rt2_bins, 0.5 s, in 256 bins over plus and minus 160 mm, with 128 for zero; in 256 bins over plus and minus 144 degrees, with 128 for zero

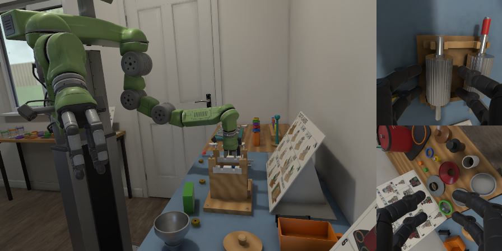R 510 -430 325, 52 -27 -81, -71 39 -59, 38, tips 18 -27 147, 18 27 146, -18 27 146, -18 -27 146. L 491 331 39, -3 24 -97, -11 96 24, 51, tips 18 33 146, 18 -34 147, -18 -34 147, -18 33 146. Base. Camera 862 -672 466, -50 84 -21, 86 50 -8

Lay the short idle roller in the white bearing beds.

0 128 128 128 128 128 128 177 128 128 128 128 128 128 128 128 128 128 128 128 128 130 123 128 128 128 178 128 125 128 128 130 128 128 130 128 128 126 129 128 128 128
